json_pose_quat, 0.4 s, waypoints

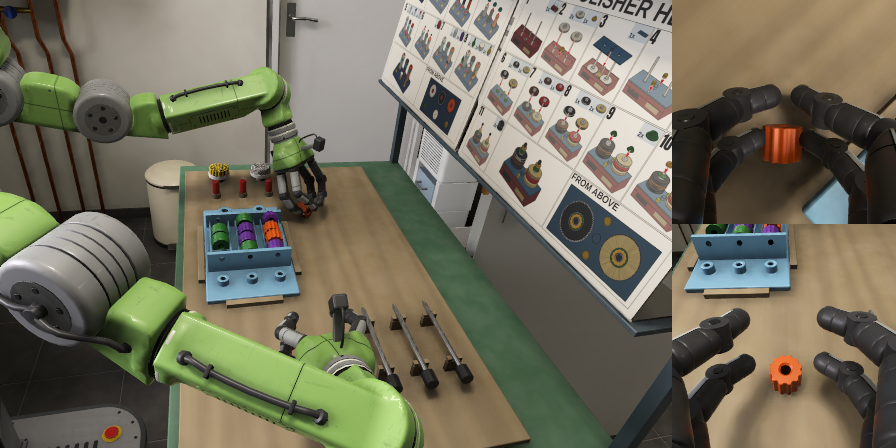R 559 -247 88, 1 91 -41, 100 0 0, 44, tips 18 -30 147, 18 30 146, -18 30 147, -18 -30 146. L 637 154 48, 34 -34 -88, -71 -70 0, 5, tips 18 12 144, 18 -10 144, -18 -21 147, -18 20 147. Base. Camera 424 -714 582, 25 80 -54, 97 -24 9
{"right": {"position": [0.559, -0.247, 0.088], "rotation": [0.383, -0.593, -0.593, -0.388], "gripper": 0.044, "thumb": [0.018, -0.030, 0.147], "index": [0.018, 0.030, 0.146], "middle": [-0.018, 0.030, 0.147], "ring": [-0.018, -0.030, 0.146]}, "left": {"position": [0.637, 0.154, 0.048], "rotation": [0.095, 0.893, -0.375, 0.231], "gripper": 0.005, "thumb": [0.018, 0.012, 0.144], "index": [0.018, -0.010, 0.144], "middle": [-0.018, -0.021, 0.147], "ring": [-0.018, 0.020, 0.147]}, "base": [0.000, 0.000, 0.000]}

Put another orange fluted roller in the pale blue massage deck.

{"right": {"position": [0.561, -0.247, 0.088], "rotation": [0.383, -0.594, -0.592, -0.387], "middle": [-0.018, 0.029, 0.147], "ring": [-0.018, -0.029, 0.146]}, "left": {"position": [0.612, 0.144, 0.112], "rotation": [0.111, 0.847, -0.477, 0.208], "thumb": [0.018, 0.011, 0.144], "middle": [-0.018, -0.010, 0.144], "ring": [-0.018, 0.008, 0.143]}}
